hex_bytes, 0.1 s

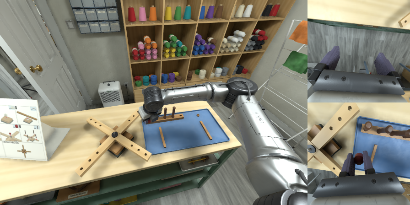R -27 471 402, -14 96 25, 87 0 50, 24. L -504 364 13, -3 96 28, 99 -1 13, 94. Base. Camera 1470, 0 67 74, 100 0 0

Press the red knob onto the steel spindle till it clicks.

83C6D780D8178007AAFFF800800800800800800000800800800
